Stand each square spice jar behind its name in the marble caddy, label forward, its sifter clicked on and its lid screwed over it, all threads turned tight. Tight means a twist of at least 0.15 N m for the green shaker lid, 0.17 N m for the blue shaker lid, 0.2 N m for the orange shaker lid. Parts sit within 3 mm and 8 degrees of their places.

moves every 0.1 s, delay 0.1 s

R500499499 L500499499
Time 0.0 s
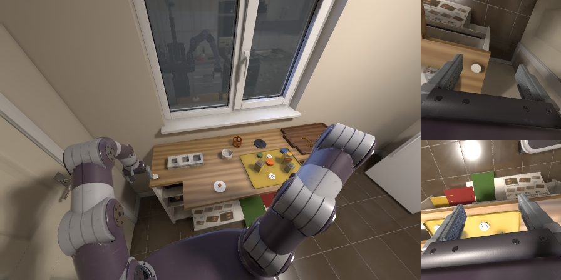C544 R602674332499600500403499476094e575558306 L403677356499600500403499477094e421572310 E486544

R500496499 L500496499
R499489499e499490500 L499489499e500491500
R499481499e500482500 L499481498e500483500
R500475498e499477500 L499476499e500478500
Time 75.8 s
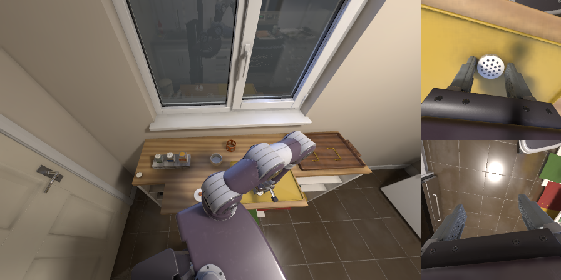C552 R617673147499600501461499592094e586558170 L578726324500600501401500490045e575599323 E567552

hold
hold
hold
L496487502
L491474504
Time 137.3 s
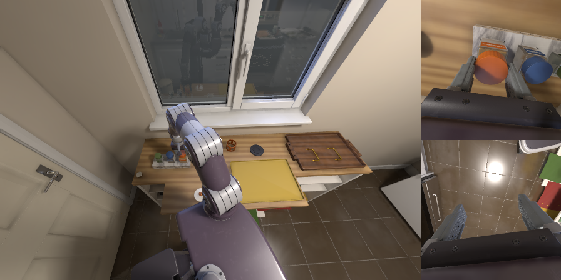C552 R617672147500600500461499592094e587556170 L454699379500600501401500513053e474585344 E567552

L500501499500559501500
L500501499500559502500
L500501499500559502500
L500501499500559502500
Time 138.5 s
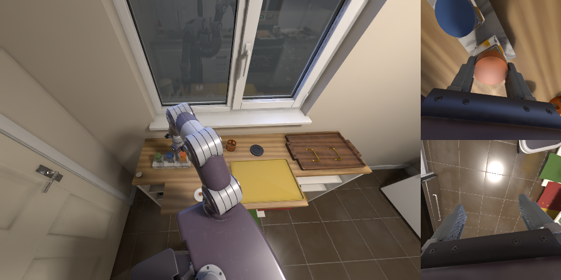C552 R617672147500600500461499592094e587556170 L454699378499600500567500575053e474585345 E567552

hold
L500501500500501500512
hold
hold
hold
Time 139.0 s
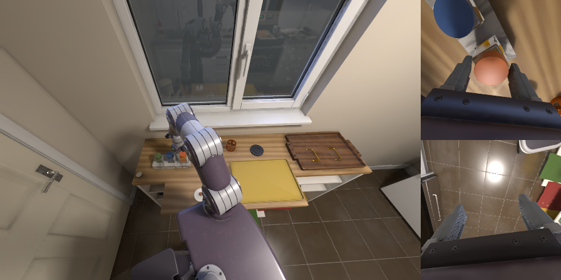C552 R617672147500600501461499592094e587556170 L454700378500600500567500574065e474585345 E567552

L500499499501492500500
L500498499501477500500
L501498500500462499500
L501499501500452499500
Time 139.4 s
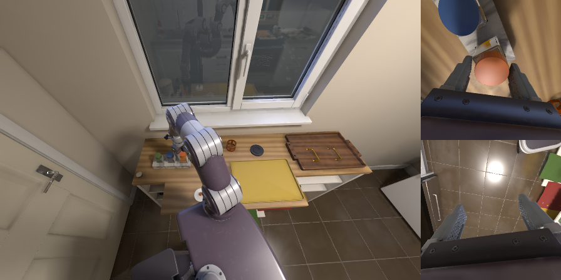C552 R617672147500600500461499592094e587556170 L454700378499600501555499583065e474585344 E567552

L500500501500447499500
L500500500500445500500
L500499500500445500500
L501499500500445499500
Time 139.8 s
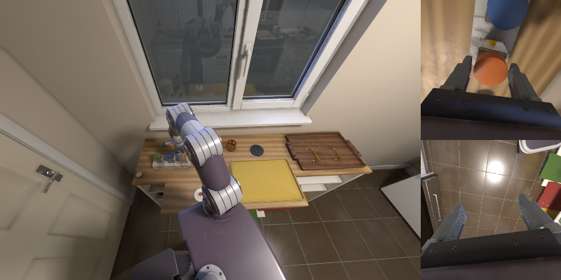C552 R617672147500600500461499592094e587556170 L454700379499600501483499599065e474585344 E567552

L500499500500444499500
L500500500500445499500
L500500500500445499500
L500499500500446499500
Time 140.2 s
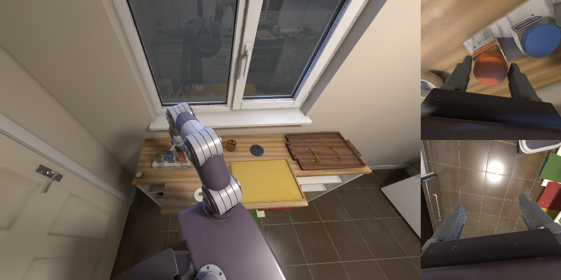C552 R617672147500600500461499592094e587556170 L454699379499600501417499556065e474585345 E567552

L500499500500445499500
L500499500500445499500
L499499499500445500500
L499499499500445500500
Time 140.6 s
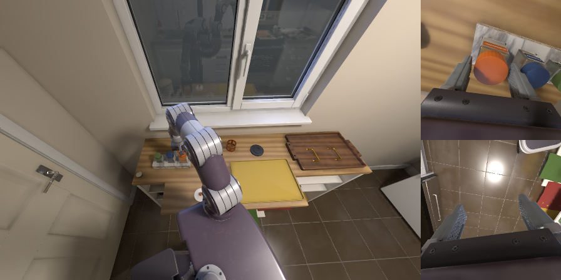C552 R617672147500600500461499592094e587556170 L454699379500600501402500478065e474585345 E567552

L500500500500446499500
L500500500500445499500
L500499499500445500500
L500499499501445500500
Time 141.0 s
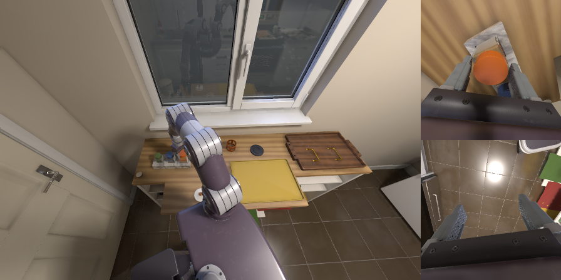C552 R617672147500600500461499592094e587556170 L454700379500600500448500415065e474585345 E567552

L501499499501450499500
L501499499500459499500
L500499499500472500481
L500500500500487500500
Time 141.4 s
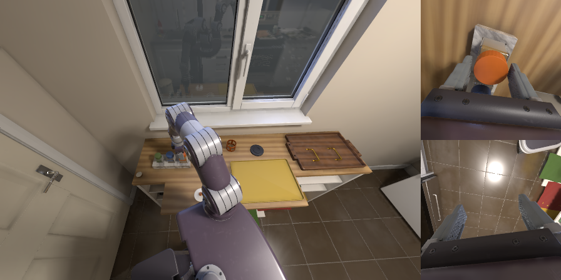C552 R617672147500600500461499592094e587556170 L454699379500600501518501402065e474585345 E567552

hold
hold
hold
hold
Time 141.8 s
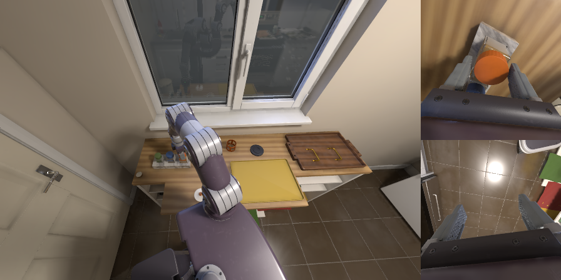C552 R617672147500600500461499592094e587556170 L454700379500600501529501404065e474585345 E567552

hold
hold
L500499500500509500492
L500499500500524500500
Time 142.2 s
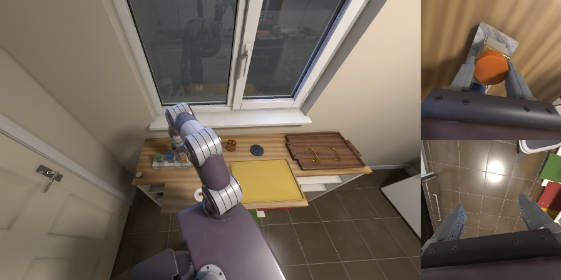C552 R617672147500600500461499592094e587556170 L454700379500600501528501404053e474585345 E567552

L500499500500538501500
L501499500500548501500
L501499500500553501500
L501499500500555501500
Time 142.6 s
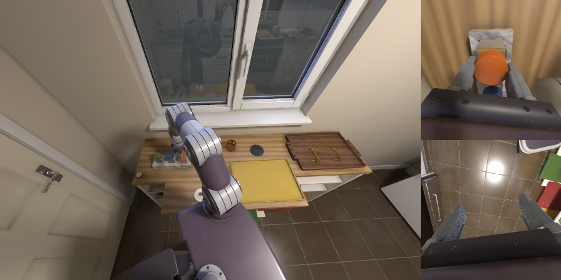C552 R617672147500600500461499592094e587556170 L454700379500600501470501405053e474585345 E567552

L500499500500555501500
L500499500500555501500
L500499500500555501500
L500499500500555501500
